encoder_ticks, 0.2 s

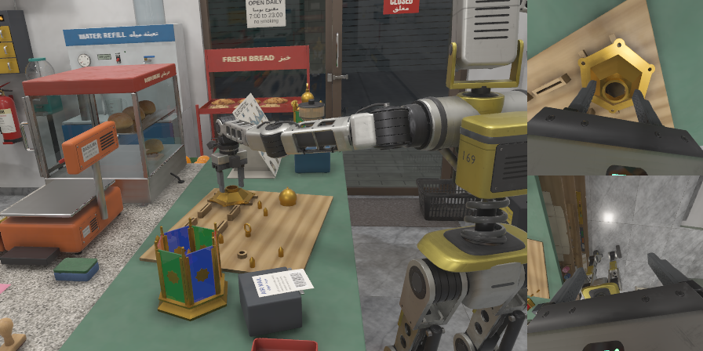R joints 154 37 -126 89 -43 101 -139, 388 -217 416, 0 0 -100, 0 -100 0, 110. L joints 71 53 -62 37 -107 89 5, 500 563 61, 0 0 -100, 41 -91 0, 65. Torso joints 463. Base. Camera -899 686 603, 93 -16 -34, -18 -98 -5
3803,2472,618,3066,1557,3200,465,110,2856,2653,1347,2464,829,3056,2106,65,463,0,0,2048

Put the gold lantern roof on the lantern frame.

3803,2472,618,3066,1557,3200,465,110,2856,2653,1347,2463,829,3056,2106,30,463,0,0,2048
